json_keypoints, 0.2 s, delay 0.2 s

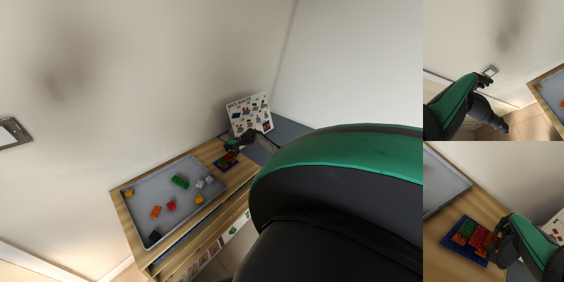R 442 -606 50, 4 1 -100, 100 -4 3, 8, tips 18 31 107, 19 62 108, 6 45 63, -10 43 56, -22 42 51. L 493 73 521, 1 1 -100, -100 0 -1, 96, tips 15 12 123, 21 -106 124, 4 -106 125, -13 -107 122, -28 -104 102. Base. Head -45 37. Camera 70 -61 645, 55 -57 -61, -71 -70 2
{"right": {"points": [437.9, -607.5, 169.5, 428.1, -605.4, 49.1, 456.2, -606.7, 50.0], "thumb": [17.6, 30.6, 106.6], "index": [18.5, 62.1, 108.1], "middle": [6.5, 45.4, 62.7], "ring": [-10.0, 43.1, 55.9], "little": [-21.8, 42.0, 50.9]}, "left": {"points": [491.8, 71.5, 641.4, 435.0, 72.6, 520.9, 550.9, 72.6, 521.9], "thumb": [15.1, 12.0, 123.1], "index": [21.1, -105.7, 124.2], "middle": [4.0, -106.2, 125.3], "ring": [-12.5, -106.9, 121.5], "little": [-28.1, -104.4, 102.2]}, "base": [0.0, 0.0, 0.000], "head": [-0.789, 0.642]}

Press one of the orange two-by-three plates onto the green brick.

{"right": {"points": [438.3, -608.4, 165.3, 432.7, -606.1, 45.1, 452.7, -607.1, 45.8], "thumb": [18.3, 38.5, 102.9], "index": [19.9, 52.9, 104.0], "middle": [6.5, 45.4, 62.6], "ring": [-10.0, 43.3, 55.6], "little": [-21.4, 42.0, 51.0]}, "left": {"points": [493.2, 70.4, 641.0, 436.2, 71.6, 520.5, 552.2, 71.6, 521.4]}, "base": [0.1, 0.0, 0.000]}
